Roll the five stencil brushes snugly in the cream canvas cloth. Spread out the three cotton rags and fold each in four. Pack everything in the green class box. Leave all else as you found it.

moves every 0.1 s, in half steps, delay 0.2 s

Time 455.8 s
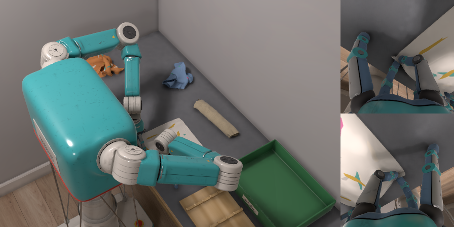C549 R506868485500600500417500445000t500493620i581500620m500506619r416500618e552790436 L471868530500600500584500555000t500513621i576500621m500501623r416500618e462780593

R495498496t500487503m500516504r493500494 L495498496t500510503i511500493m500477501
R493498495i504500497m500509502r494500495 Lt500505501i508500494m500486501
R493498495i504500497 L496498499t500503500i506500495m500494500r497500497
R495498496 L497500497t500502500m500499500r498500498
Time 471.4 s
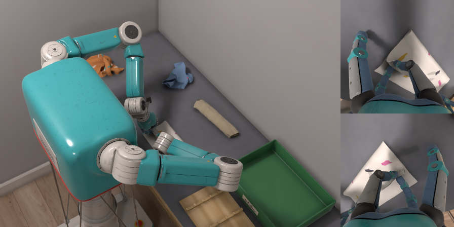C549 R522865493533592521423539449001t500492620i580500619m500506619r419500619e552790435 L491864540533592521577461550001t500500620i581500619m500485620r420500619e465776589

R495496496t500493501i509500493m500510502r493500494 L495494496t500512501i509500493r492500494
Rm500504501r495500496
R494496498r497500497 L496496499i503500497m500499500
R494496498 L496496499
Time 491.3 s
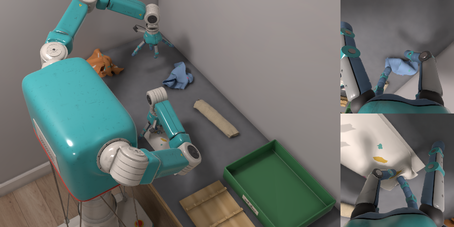C549 R497866537501600500445500583015t500484623i588500615m500512623r412500615e521820470 L488833630500600500467500594044t500529623i596500608m500472623r405500610e421754620

Rt500501500i502500498
hold
hold
Ri502500498
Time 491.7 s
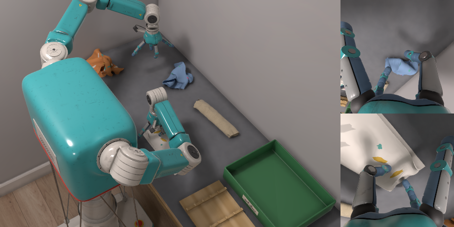C549 R497866537501600500445500583037t500475623i595500609m500525623r404500609e521820470 L488833630500600500467500594044t500529623i596500608m500472623r405500610e421754620

R498498499
hold
R497500501
hold
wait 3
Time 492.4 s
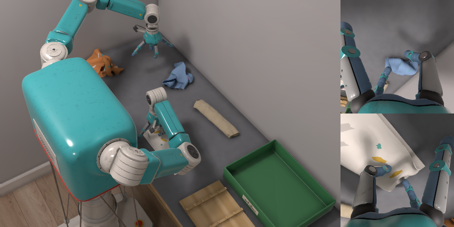C549 R497866537501600500445500583036t500475623i595500610m500525623r404500609e521820471 L488833630500600500467500594044t500529623i596500608m500472623r405500610e421754620

hold
R500498500
hold
R498498499
hold
R498498499
hold
R498500499
R498504499
R498508499
R498508499
R498508499
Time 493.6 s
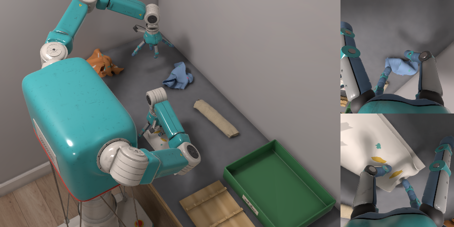C549 R496867538501600500445500583036t500475623i595500610m500525623r404500609e520820471 L488833630500600500467500594044t500529623i596500608m500472623r405500610e421754620

R500508500
R500506500
hold
Ri502500498m500499500
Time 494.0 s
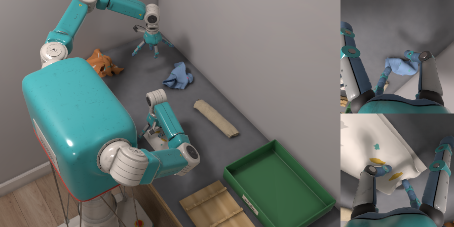C549 R496869538501600500445500583036t500475623i595500610m500525623r404500609e520821470 L488833630500600500467500594044t500529623i596500608m500472623r405500610e421754620

Rt500503499i500500499m500494498r501500501
Rt500506498i497500502m500491497r504500504
R501502498501500503500t500510496i496500503m500486494r506500505
Rt500514494i496500503m500481491r506500505
R499500497t500513495i498500502m500484492r505500504
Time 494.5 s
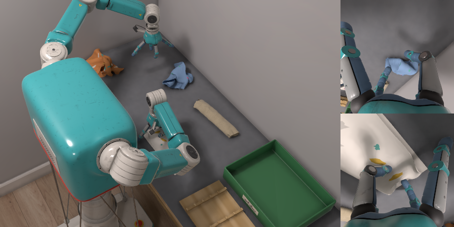C549 R497869538501600500445501584030t500477622i592500612m500520621r405500610e520821471 L488833630500600500467500594044t500529623i596500608m500472623r405500610e421754620

Ri499500501m500489495r505500504
R501498496t500505499i499500500m500494498
Rt500505499i499500501m500494498r503500502
R501496496t500507498i498500501m500492497
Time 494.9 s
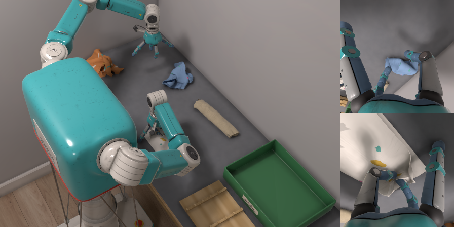C549 R496870537500600500445500583000t500490617i586500617m500504614r412500615e520821470 L488833630500600500467500594044t500529623i596500608m500472623r405500610e421754620

R501498496t500510497i496500502m500490496r502500501
Rt500511496i497500502m500488495r502500501
R501500496t500511495i497500502m500487493r503500502
R501500496t500512494i497500502m500485492r503500502
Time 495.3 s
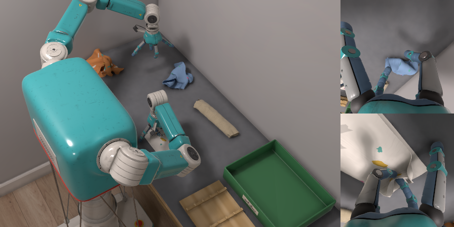C549 R497869537500600500445500583000t500491619i583500618m500504617r415500617e521821469 L488833630500600500467500594044t500529623i596500608m500472623r405500610e421754620

R502500494i499500500
R502500494m500484490r501500500
Rt500512492i500500499
R501500496i497500501m500483489r501500500
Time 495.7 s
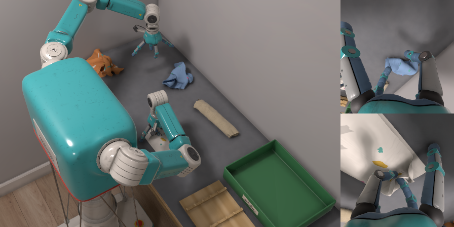C549 R497869536500600500445500584000t500493621i580500620m500505619r418500620e521821469 L488833630500600500467500594044t500529623i596500608m500472623r405500610e421754620

R502500494i496500502r503500501
Ri496500502r504500502
Rr504500502
Rr503500502
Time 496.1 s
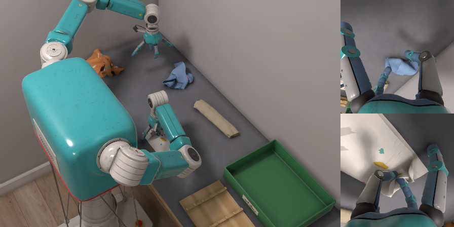C549 R498869536500600500445500583000t500493621i578500621m500505620r421500620e521821468 L488833630500600500467500594044t500529623i596500608m500472623r405500610e421754620

hold
hold
R501492498
R501484496r499500499
R501480496
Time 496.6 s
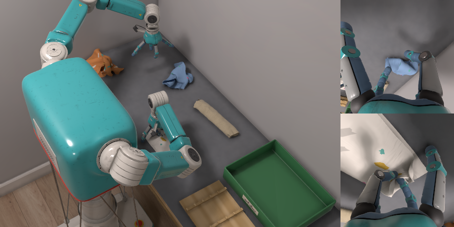C549 R498869536500600500445500583000t500493621i576500622m500505620r424500622e521821468 L488833630500600500467500594044t500529623i596500608m500472623r405500610e421754620

R501478496r499500499
R501478496r501500500
R501478496
R499478496
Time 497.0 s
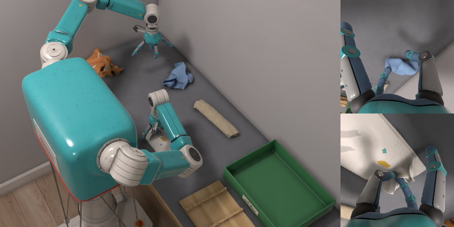C549 R498866535500600500445500583000t500493621i576500622m500504620r423500621e522820468 L488833630500600500467500594044t500529623i596500608m500472623r405500610e421754620

R499478496
R501480496
R501484498
R498488499
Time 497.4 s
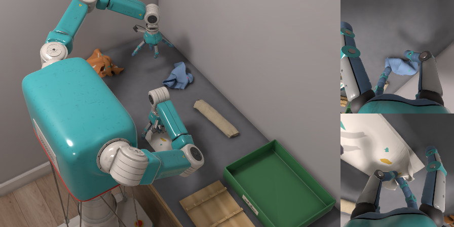C549 R498862534500600500445500584000t500493621i576500622m500504620r425500622e524819468 L488833630500600500467500594044t500529623i596500608m500472623r405500610e421754620

R498494499
hold
hold
R497504501
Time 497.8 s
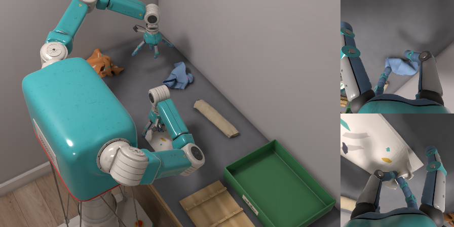C549 R499860534500600500445500584000t500493621i576500622m500504620r425500622e524819468 L488833630500600500467500594044t500529623i596500608m500472623r405500610e421754620

R494512504
R491516507
R491516507
R492514506
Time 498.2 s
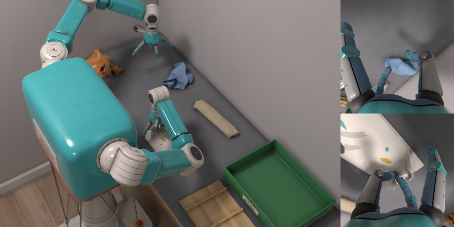C549 R498862535500600500445500584000t500493621i576500622m500504620r425500622e523819469 L488833630500600500467500594044t500529623i596500608m500472623r405500610e421754620

R492512506
hold
hold
hold
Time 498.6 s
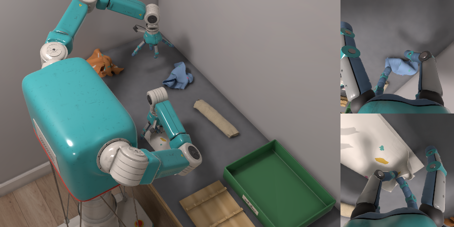C549 R497865537500600500445500584000t500493621i576500622m500504620r425500622e522820470 L488833630500600500467500594044t500529623i596500608m500472623r405500610e421754620

R498498499t500510494i501500499m500487491r498500499
R497500501499500497500t500499499i509500495m500500498r491500495
R495500502497500497500t500486502i515500491m500516503r485500492
R496498505t500481502i515500491m500522503r484500490
R497498503496500499500t500483502i510500493m500521504r487500491
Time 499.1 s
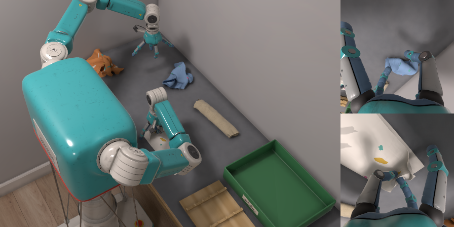C549 R496866537501600499445501583001t500491621i580500619m500505619r420500619e521820470 L488833630500600500467500594044t500529623i596500608m500472623r405500610e421754620

R497498503t500492501i508500494m500512502r495500496
R495498502499500497500r497500497
R495498502499500497500r497500497
R497498503497500497500
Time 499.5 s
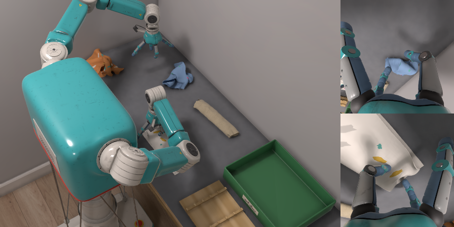C549 R496866538502600497445503583039t500473623i595500610m500526623r406500611e520819472 L488833630500600500467500594044t500529623i596500608m500472623r405500610e421754620

R497498503
R495498502498500499500
R495500502498500499500
R497500503496500499500
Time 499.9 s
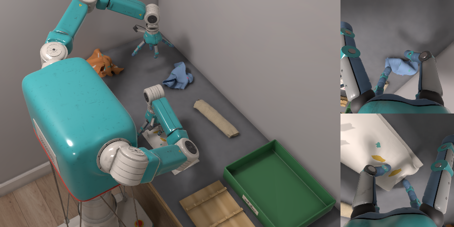C549 R495866538503600496445506583040t500473624i596500608m500527623r407500611e519818474 L488833630500600500467500594044t500529623i596500608m500472623r405500610e421754620

R497498503
R497496501499500497500
hold
hold
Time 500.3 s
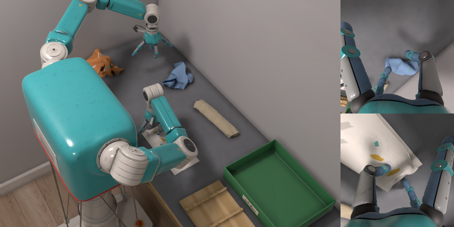C549 R495866539504600494445508583040t500473624i596500608m500527623r407500611e518818476 L488833630500600500467500594044t500529623i596500608m500472623r405500610e421754620

R498498499
hold
R498502499
R498506499
R498508499
R497508501
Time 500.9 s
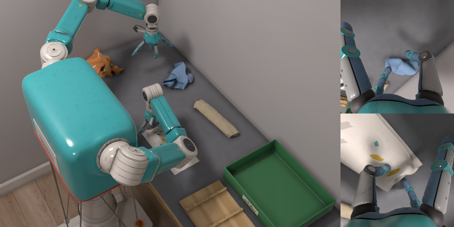C549 R495867539505600493445508583040t500473624i596500608m500527623r407500611e518818476 L488833630500600500467500594044t500529623i596500608m500472623r405500610e421754620

R497508501
R498508499
hold
R501504498
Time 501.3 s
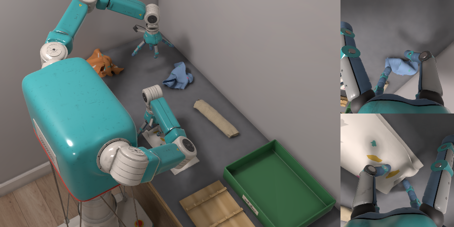C549 R494869540505600494445508583040t500473624i596500608m500526623r407500611e517818476 L488833630500600500467500594044t500529623i596500608m500472623r405500610e421754620

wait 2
R502502494t500505500m500497501
R505502493t500506500
R505502493t500506500m500496501
R505504491t500506499m500495500
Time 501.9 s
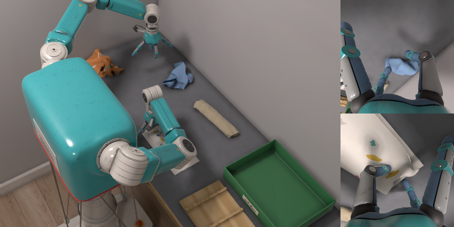C549 R494869540504600494445507583037t500475624i596500608m500526623r407500611e517818476 L488833630500600500467500594044t500529623i596500608m500472623r405500610e421754620

R505504491m500495500
R505504491m500495500
R505504491t500503498m500495498
Rt500510496i498500502m500487494r499500499
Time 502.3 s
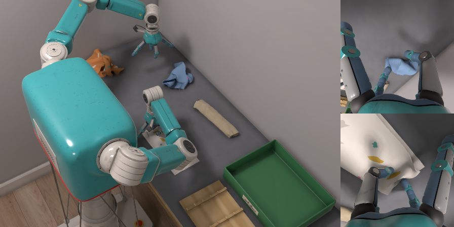C549 R495869539504600494445507583026t500482623i596500608m500521623r407500611e518819475 L488833630500600500467500594044t500529623i596500608m500472623r405500610e421754620

R503502492t500514493i495500505m500481490r502500502
Ri493500505r505500504
Rt500505498i494500505m500492497r505500504
Rt500502500i495500504m500499501r505500504
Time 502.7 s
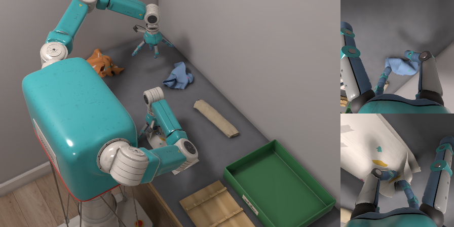C549 R496870538505600494445508583003t500491619i593500611m500508617r409500613e518819474 L488833630500600500467500594044t500529623i596500608m500472623r405500610e421754620

Rt500500501i494500504m500502502
Rt500500501i495500503m500503502
Rt500500501i498500501m500502502
Rt500499501i498500501m500503502r499500499
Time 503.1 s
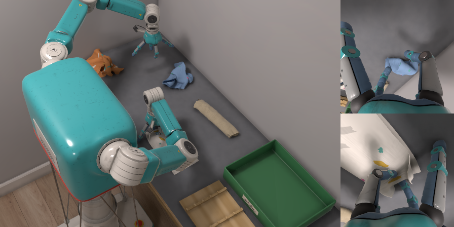C549 R496870538505600493445508583004t500491620i586500617m500509618r413500616e518819474 L488833630500600500467500594044t500529623i596500608m500472623r405500610e421754620

Rt500498502i499500500m500503502r497500498
Ri501500499r496500497
Ri504500497
Ri506500497m500502501r497500497
Rt500500501i506500496m500498499r496500497
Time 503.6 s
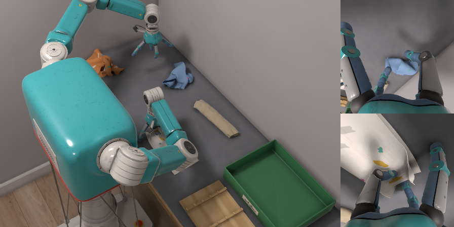C549 R496870538505600493445508583008t500491621i584500618m500512621r411500615e518819474 L488833630500600500467500594044t500529623i596500608m500472623r405500610e421754620

Rt500505497i502500499m500490495r497500497
Rt500511494i497500502m500482490r499500499
Rt500512492i494500504m500482489r503500502
Rr506500504
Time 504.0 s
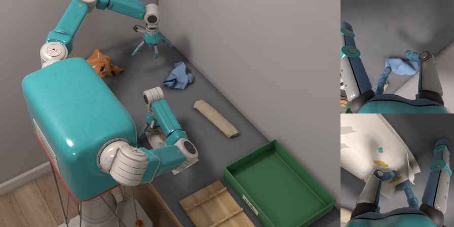C549 R496869538505600493445508583005t500492621i590500614m500511620r410500614e518819474 L488833630500600500467500594044t500529623i596500608m500472623r405500610e421754620

Rt500511493i494500504
R501498498i494500503r506500504
Rr506500503
Ri497500502r506500503
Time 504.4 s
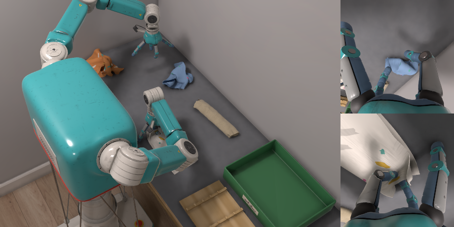C549 R496869537505600493445508583001t500493620i584500618m500508619r414500616e518819474 L488833630500600500467500594044t500529623i596500608m500472623r405500610e421754620

Ri496500502r505500503
R499498497r505500502
Ri499500500r504500502
R501498498i499500500
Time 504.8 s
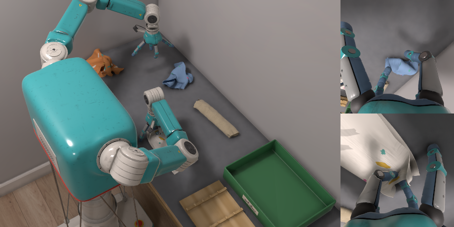C549 R496869537505600493445508583001t500493620i578500621m500508619r421500620e519819474 L488833630500600500467500594044t500529623i596500608m500472623r405500610e421754620

Ri499500500
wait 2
R501492498502500501500
R501482496503500503500
R502478494503500503500
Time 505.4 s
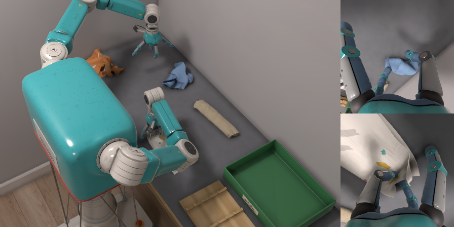C549 R496869537505600494445508583001t500493620i575500622m500508619r424500622e519819473 L488833630500600500467500594044t500529623i596500608m500472623r405500610e421754620

R505478493504500501500
R502476494504500501500
R502476494503500503500
R504476495503500503500
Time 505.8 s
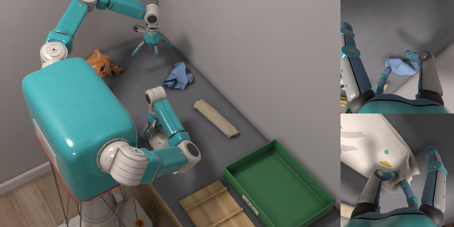C549 R497865536503600497445504584001t500493620i575500622m500508619r424500622e521819471 L488833630500600500467500594044t500529623i596500608m500472623r405500610e421754620

R504478495504500501500e503504491
R501478496504500501500
R499480496504500501500
hold
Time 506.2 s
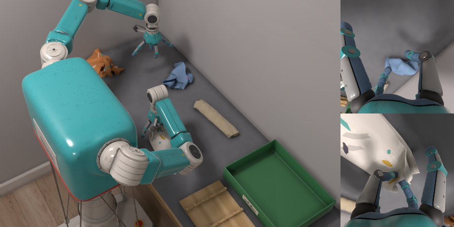C549 R498861535501600499445501584001t500493620i575500622m500508619r424500622e522819470 L488833630500600500467500594044t500529623i596500608m500472623r405500610e421754620

hold
hold
R501496498
R504490495
R508482490
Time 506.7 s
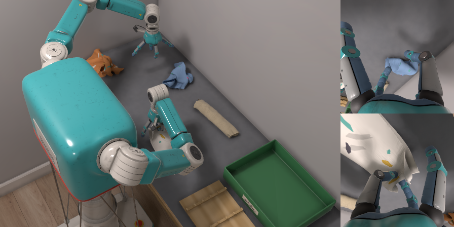C549 R498859535500600500445500584001t500493620i575500622m500508619r424500622e523819469 L488833630500600500467500594044t500529623i596500608m500472623r405500610e421754620

R510478484e506504489
R511474481e506506487
R511474481e508502488
R513474481e508500488
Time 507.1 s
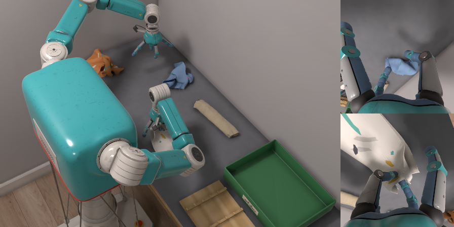C549 R500856533500600500445500584001t500493620i575500622m500508619r424500622e524819468 L488833630500600500467500594044t500529623i596500608m500472623r405500610e421754620

R513474481
R514476479
R514478477
R514480477
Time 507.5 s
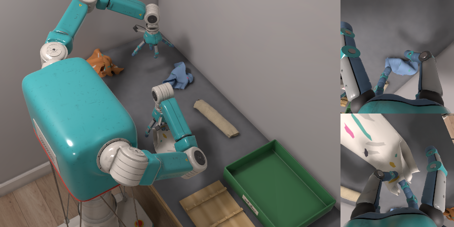C549 R502850529500600500445500584001t500493620i575500622m500508619r424500622e526819465 L488833630500600500467500594044t500529623i596500608m500472623r405500610e421754620

R514482477
R517484476
R517484474
R517486474
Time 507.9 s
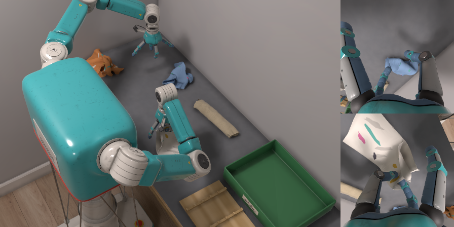C549 R506847524500600500445500584001t500493620i575500622m500508619r424500622e529818462 L488833630500600500467500594044t500529623i596500608m500472623r405500610e421754620

R514488479
R510490484
R503492491
hold
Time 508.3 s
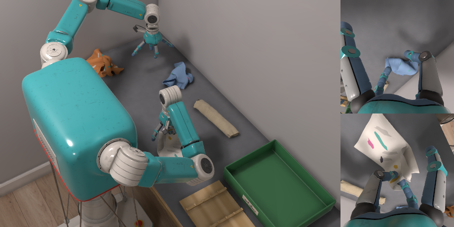C549 R509844519500600500445500584001t500493620i575500622m500508619r424500622e532818457 L488833630500600500467500594044t500529623i596500608m500472623r405500610e421754620

hold
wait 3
R505502493502500501500e512496485
R510506484504500501500e518494472
R512508477505500504500e519496462
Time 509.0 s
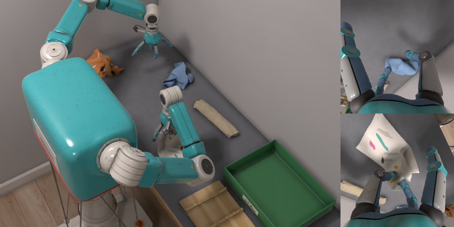C549 R510844518500600500445500584001t500493620i575500622m500508619r424500622e532818456 L488833630500600500467500594044t500529623i596500608m500472623r405500610e421754620

R512510477507500505500e514502458
R512510477507500505500
R514508477505500504500
R512510477505500504500
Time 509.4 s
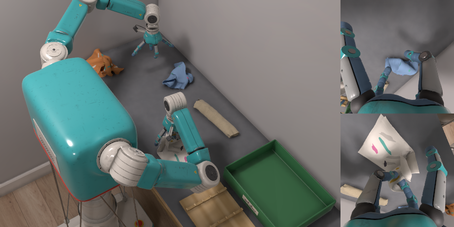C549 R513847514497600504445495584001t500493620i575500622m500508619r424500622e536817449 L488833630500600500467500594044t500529623i596500608m500472623r405500610e421754620

R512512477506500502500
R512514477506500502500
R512514479507500505500
R511516481507500505500
